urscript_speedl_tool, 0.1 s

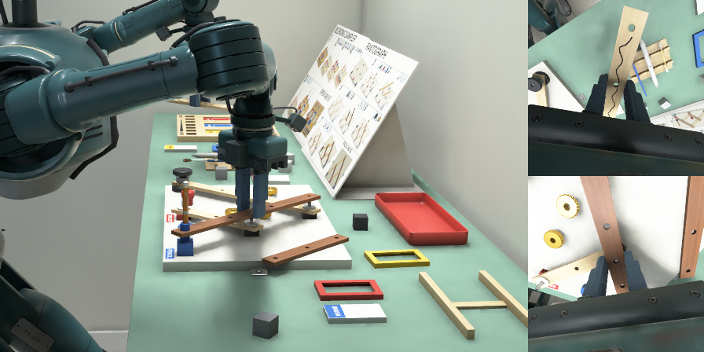R -12 398 1349, 0 100 0, 72 0 -69, 25. L -126 302 1809, 0 100 0, 56 0 83, 25. Base. Camera 442, 1 25 97, 100 -2 0

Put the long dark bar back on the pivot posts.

speedl(in_tool([0.000, 0.000, 0.000, 0.00, 0.00, 0.00]), a=5) # right
rq_move(211) # right
speedl(in_tool([0.000, 0.000, 0.000, 0.00, 0.00, 0.00]), a=5) # left
rq_move(211) # left
set_base([0.000, 0.000, 0.00])
